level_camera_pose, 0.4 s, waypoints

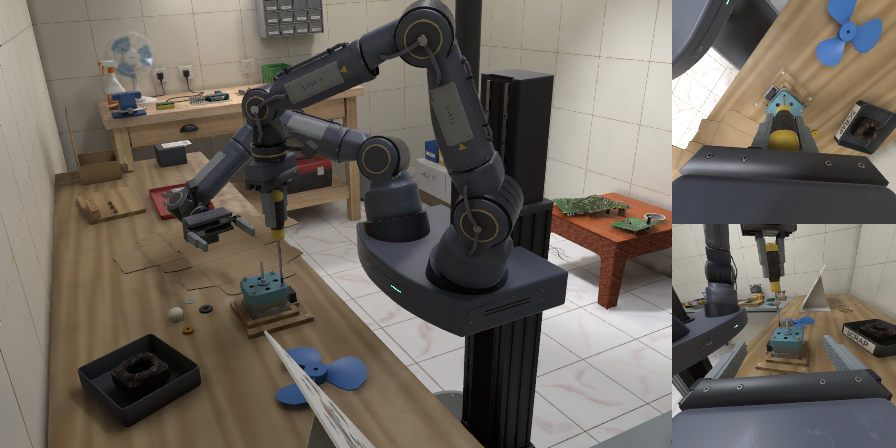R -273 509 1183, 62 7 -78, -78 0 -63, 110. L -140 411 1043, 0 100 0, -48 0 -88, 29. Base. Camera 640, -2 38 92, 100 5 0
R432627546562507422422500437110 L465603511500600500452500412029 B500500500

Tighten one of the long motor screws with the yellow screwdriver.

L465604511500600500405500469000
